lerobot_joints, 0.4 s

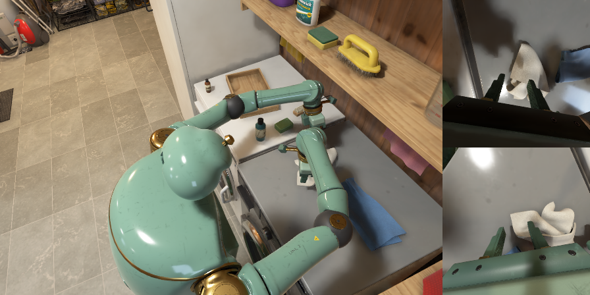R joints 96 -4 -88 68 117 -104 134, 513 93 927, 4 7 -100, 49 87 8, 47. L joints 87 29 -65 59 117 -106 -135, 650 214 940, 8 -29 -95, -26 -93 26, 48. Torso joints 277. Base. Camera 88 -383 1831, 17 62 -77, 92 -38 -10
{"right_j1.pos": 95.6, "right_j2.pos": -4.4, "right_j3.pos": -87.8, "right_j4.pos": 68.3, "right_j5.pos": 116.6, "right_j6.pos": -103.9, "right_j7.pos": 134.3, "right_grip.pos": 43, "left_j1.pos": 86.7, "left_j2.pos": 29.4, "left_j3.pos": -65.1, "left_j4.pos": 58.9, "left_j5.pos": 117.0, "left_j6.pos": -105.9, "left_j7.pos": -134.6, "left_grip.pos": 43, "t1.pos": 277.2, "forward.pos": 0.0, "left.pos": 0.0, "turn_left.pos": 0.0}

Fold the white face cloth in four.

{"right_j1.pos": 89.3, "right_j2.pos": -4.8, "right_j3.pos": -89.7, "right_j4.pos": 65.9, "right_j5.pos": 109.1, "right_j6.pos": -98.4, "right_j7.pos": 130.3, "right_grip.pos": 43, "left_j1.pos": 81.8, "left_j2.pos": 28.5, "left_j3.pos": -66.8, "left_j4.pos": 57.1, "left_j5.pos": 112.1, "left_j6.pos": -97.8, "left_j7.pos": -140.4, "left_grip.pos": 43, "t1.pos": 276.4, "forward.pos": 0.0, "left.pos": -0.1, "turn_left.pos": 0.0}
